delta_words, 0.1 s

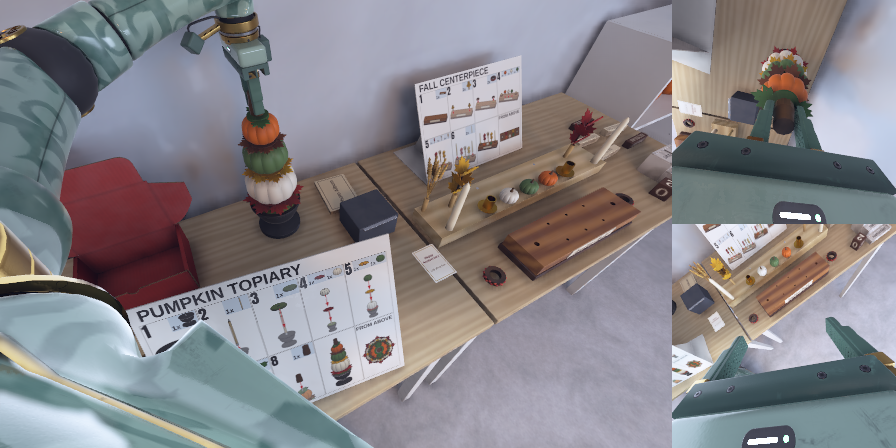R 597 265 207, -1 76 64, 100 0 3, 110. L -161 327 587, 1 100 0, -50 0 87, 28. Base. Head 33 50. Camera 1474, 0 77 64, 100 0 0

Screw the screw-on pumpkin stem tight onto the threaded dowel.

R right 0 close 1 L up 1 near 1 cw 29 close 12 B500500500
